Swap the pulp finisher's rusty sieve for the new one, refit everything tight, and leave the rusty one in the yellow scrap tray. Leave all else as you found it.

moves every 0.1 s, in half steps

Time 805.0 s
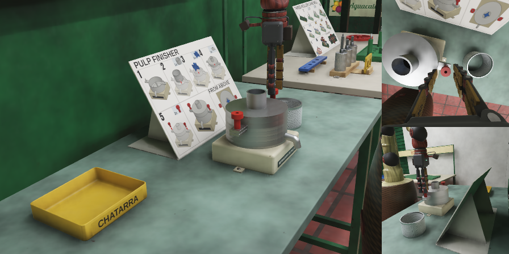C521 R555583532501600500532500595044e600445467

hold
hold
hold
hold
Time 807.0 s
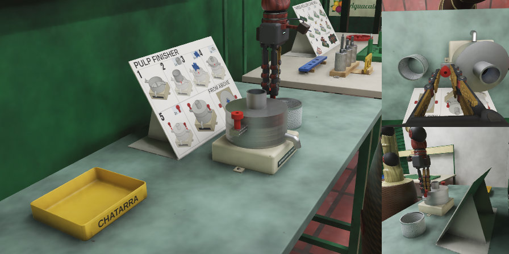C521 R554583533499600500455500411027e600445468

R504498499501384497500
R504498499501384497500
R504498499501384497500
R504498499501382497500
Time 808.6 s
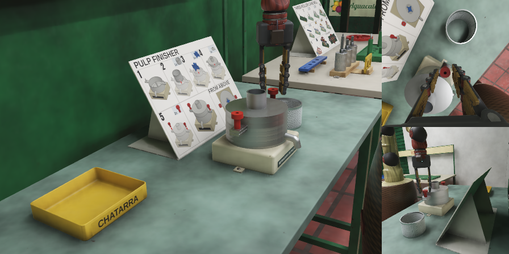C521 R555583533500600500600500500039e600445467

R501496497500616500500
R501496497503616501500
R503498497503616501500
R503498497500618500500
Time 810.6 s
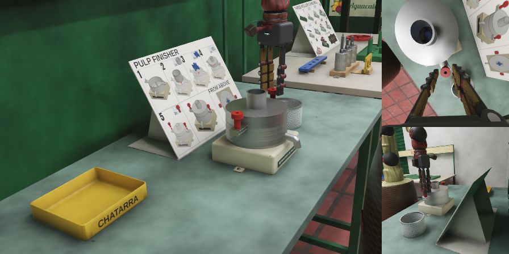C521 R555583533501600500446500584039e600446467

R501496497501606502500
R501496497503590501500
R501498497502556499500
R501496497500522500500
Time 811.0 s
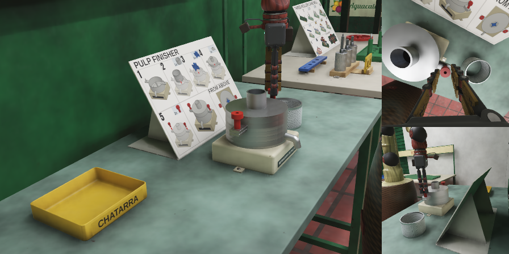C521 R555584533501600500516499599029e600446467

R501496497
hold
hold
hold
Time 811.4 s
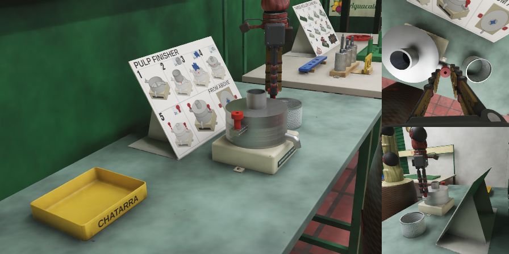C521 R555584533501600500517500599028e600446467

R501496497500460500500
R501496497500420500500
R501496497500396500500
R501496497499388498500
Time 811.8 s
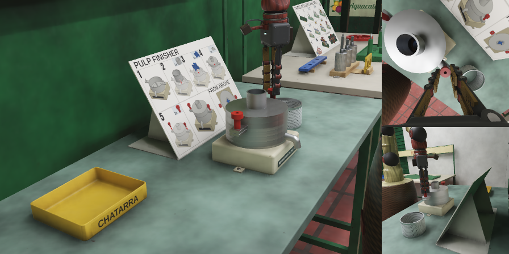C521 R555584533500600500472500596028e600446467

R501496496499384498500
R501496496499384498500
R501496496497384499500
R503496495497384499500
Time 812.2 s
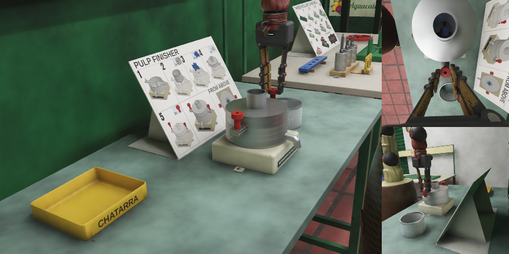C521 R555583533500600501410500545028e600446467

R503496495497384499500
R503496495499382498500
R503496495499382498500
R503498495499384496500
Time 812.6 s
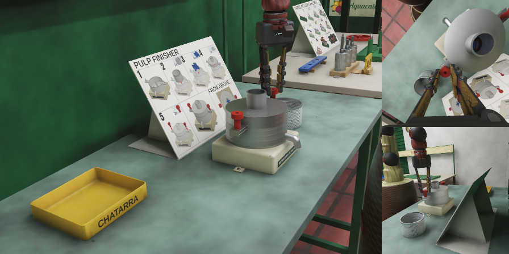C521 R554583533500600501404500473028e601445467

R503498495499384496500
R505498494499384498500
R505498496499384498500
R505498496499384498500
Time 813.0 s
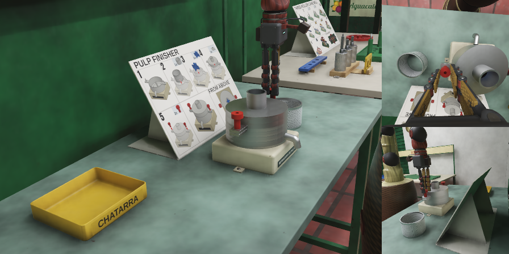C521 R554583533500600500454500411028e600446467

R505498496499382498500
R505498496499382498500
R505498496499384498500
R505498496499384498500
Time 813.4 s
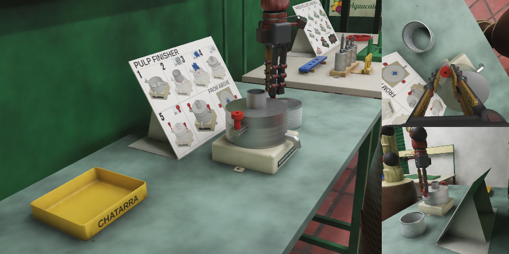C521 R554583533500600500544500410028e600446467

R506498498499384498500
R504498499501384497500
R504498499501384497500
R504498499501384497500
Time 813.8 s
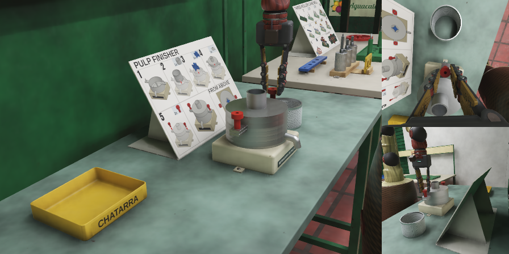C521 R554583532500600500596500472028e600445467

R504498499499394498500
R504498499499410498511
R502498499501444497500
hold
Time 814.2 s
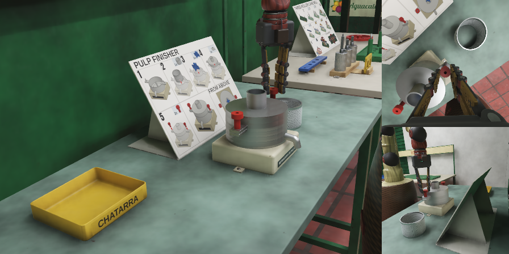C521 R555583532500600500594500533028e600446467

hold
hold
R501496496500500500500
R503496495500506500500
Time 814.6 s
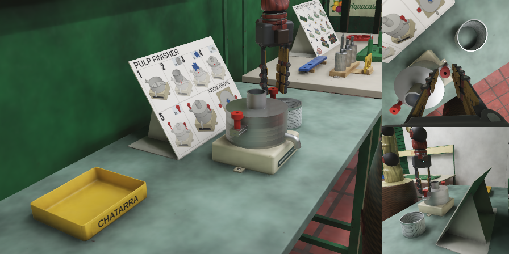C521 R555584533501600500594499534039e600446467

R503496497500538500500
R501496497500576500500
R501496497501602502500
R501498497503612501500
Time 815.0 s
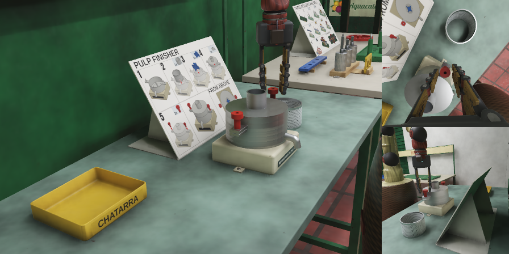C521 R555583532500600500599500490039e600446467

R501498497502616499500
R501496497500616500500
R501496497501616502500
R501496497501618502500
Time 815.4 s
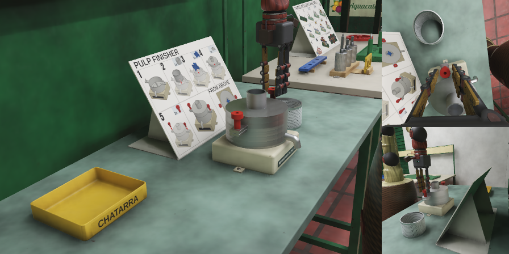C521 R555583533500600500560500420039e600446467

R501496497500618500500
R501496497500616500500
R501498497502616499500
R501498497503616501500
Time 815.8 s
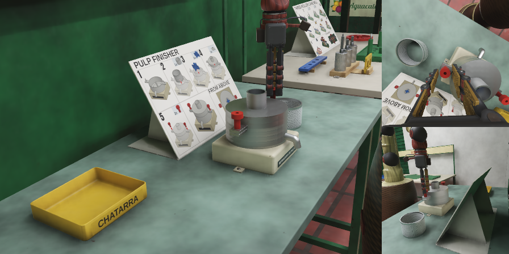C521 R555584532501600500481500402039e600446467

R501496497501616502500
R503496497501616502500
R503496497500616500500
R501498497500616500500
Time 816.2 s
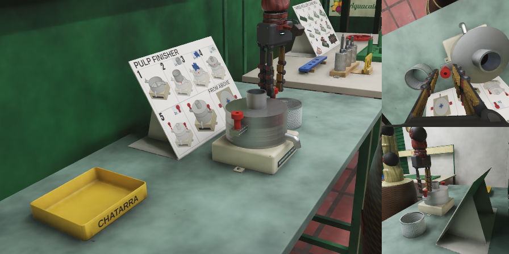C521 R555584532500600500421501439039e600446467

R499496498500616500500
R501496497501618502500
R501496497503618501500
R503496497503616501500
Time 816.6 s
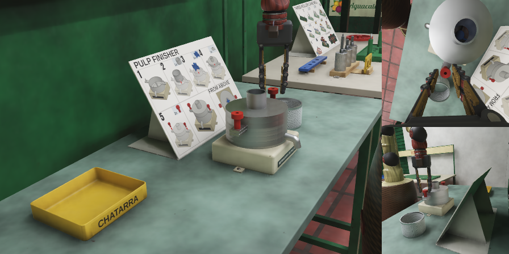C521 R555583533501600500404500528039e600446467

R501496497500616500500
R501496497500616500500
R501498497501616502500
R501498497503614501481
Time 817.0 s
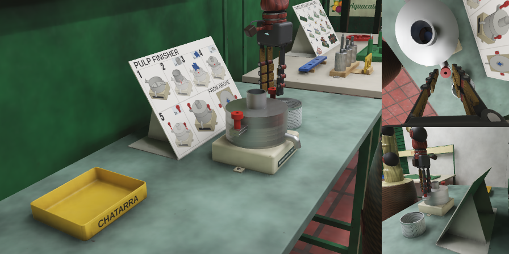C521 R555584533501600500455500589039e600446467

R501496497503606501500
R501496497500590500500
R501496497500556500500
hold
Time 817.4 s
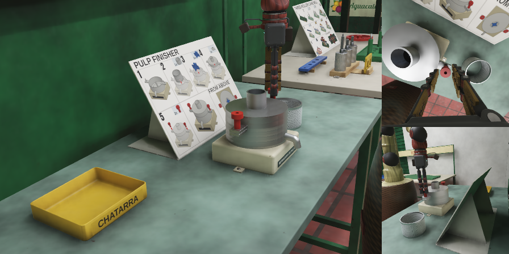C521 R555583533501600500516500599036e600446467

hold
hold
hold
hold
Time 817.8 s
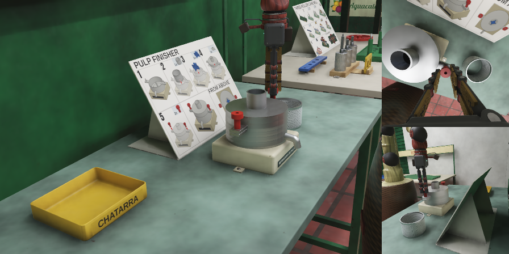C521 R555584532501600500517500599027e600446467

R501496497500462500500
R501496497500422500490
R501496497500396500500
R501496497500388500500
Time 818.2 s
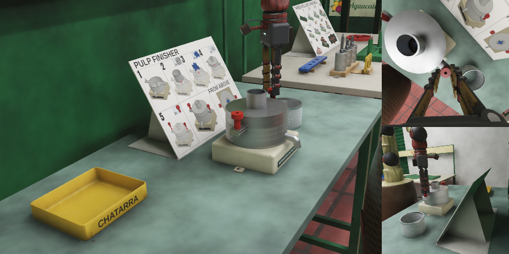C521 R555583533501600500472500596027e600446467

R501496497500384500500
R501496497499382498500
R501496497499382498500
R501498497497384499500
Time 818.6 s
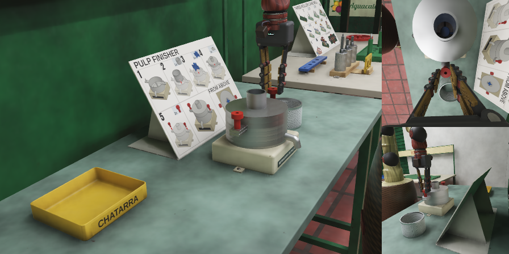C521 R555583533500600501410500544027e600446467

R501498496497384499500
R501498496499384498500
R501498496499382498500
R501498496499382498500
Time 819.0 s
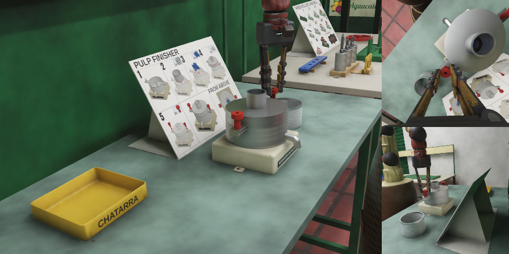C521 R555583533500600500407500464027e601446467

R503498495499384498500
R503498495501384497500
R503498495501384497500
R503498495501384496500
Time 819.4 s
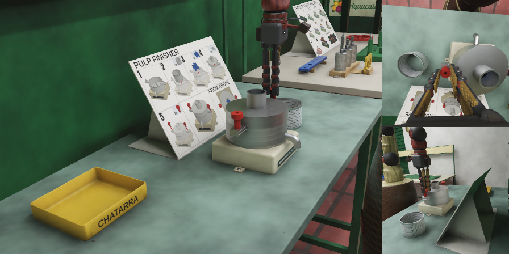C521 R555583533500600500464500407027e601446467

R503498495501384497500
R503498495499382498500
R505498494499382498500
R505498494499384498500
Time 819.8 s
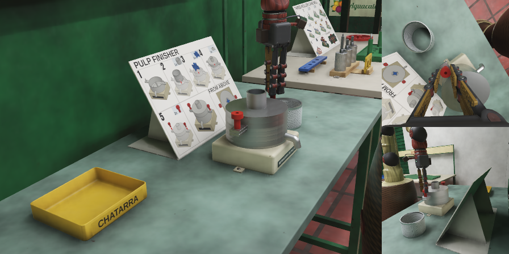C521 R554583533500600500544500410027e600446467

R505498494499384498500
R505498496499384498500
R505498496499382498500
R505498496499384498500
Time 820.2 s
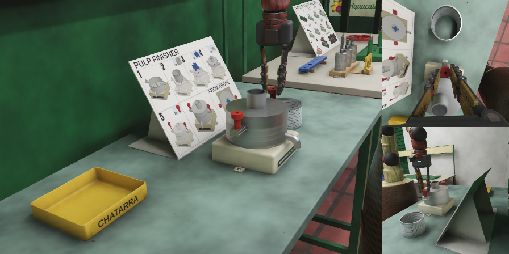C521 R554583533500600500596500472027e600446467

R503498497501394497500
R503498497501410497512
R503498497501444497500
Re489498512
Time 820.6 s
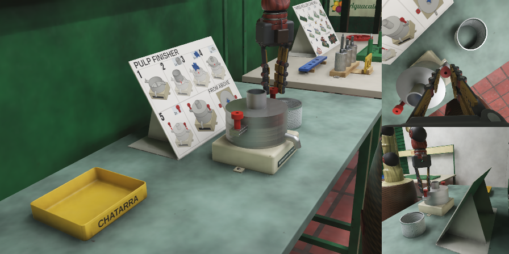C521 R554583532500600500595500531027e601446467

hold
hold
hold
hold
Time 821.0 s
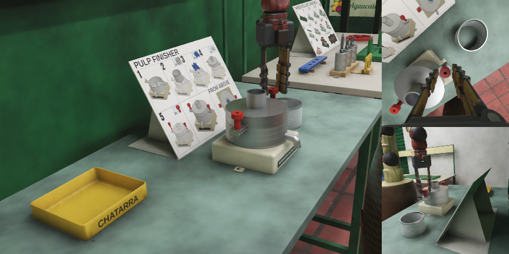C521 R555584532500600500594500534039e600445467

R501496497500500500500
R501496497500506500500
R501496497500538500500
R501496497500576500500
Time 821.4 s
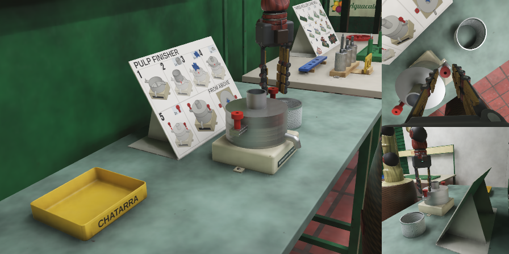C521 R555583532501600500597499525039e600445467

R501496497500602500500
R501498497503612501500
R501498497503616501500
R501496497501616502500
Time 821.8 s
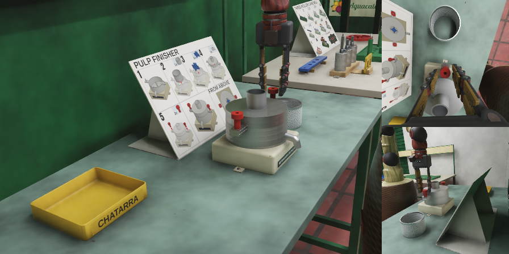C521 R555584532501600501587500451039e600445467

R501496497500616500500
R501496497500616500500
R501498497500616500500
R501496497503616501500
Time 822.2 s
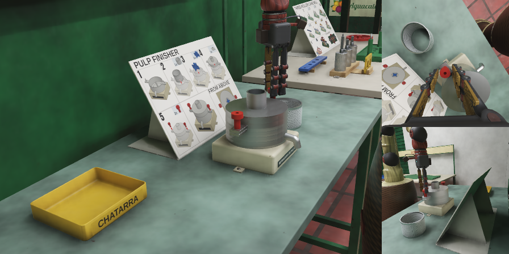C521 R555584532501600500523500403039e600446467

R503496497503618501500
R503496497501618502500
R501496497500616500500
R501498497500616500500
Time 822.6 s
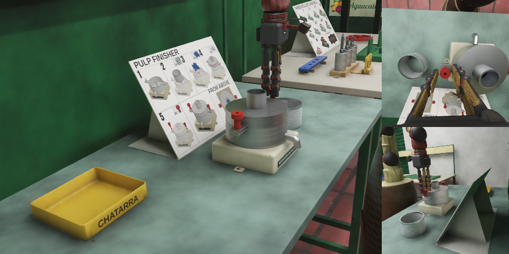C521 R555583532501600500443501418039e600445467

R501496497500616500500
R501496497501616502500
R501496497503616501500
R503498497503616501500
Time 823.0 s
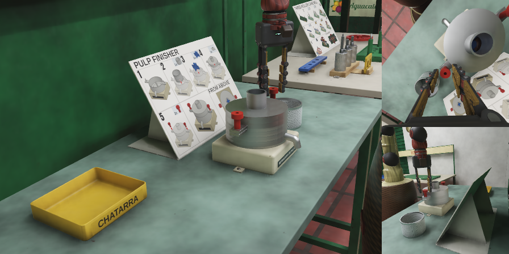C521 R555583533501600500403501476039e600446467

R501496497500616500500
R501496497501616502500
R501496497501618502500
R501496497501618502500
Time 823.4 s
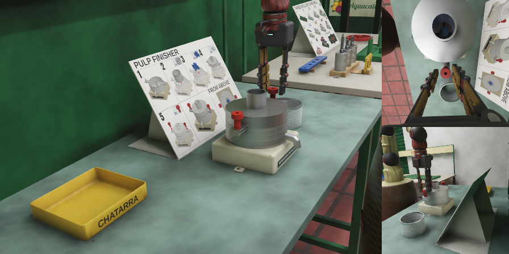C521 R555584532501600500423500564039e600446467

R501496497500616500500
R501498497500614500481
R501498497503606501500
R501496497503590501500
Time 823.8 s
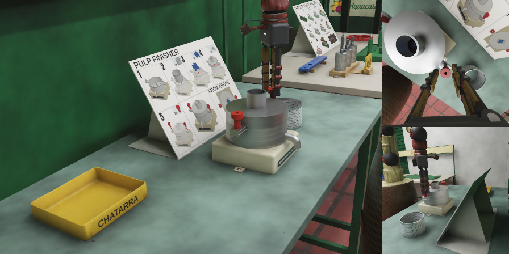C521 R555584533501600500493500600039e600446467

R501494496500554500500
R501496496500522500500
hold
hold
